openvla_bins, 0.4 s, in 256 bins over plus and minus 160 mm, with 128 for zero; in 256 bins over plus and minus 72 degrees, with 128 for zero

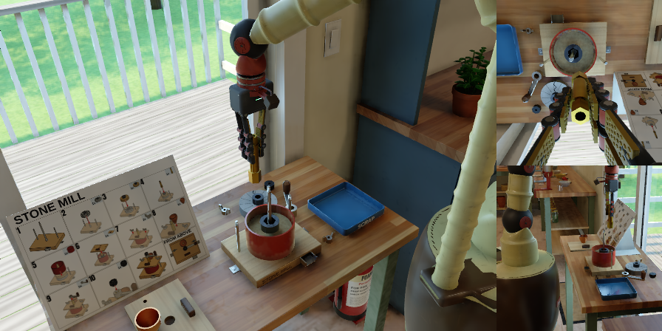R 14 -35 1067, 4 82 57, -82 35 -45, 22. Camera 892, -5 -82 -56

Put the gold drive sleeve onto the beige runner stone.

151 129 110 128 129 129 22
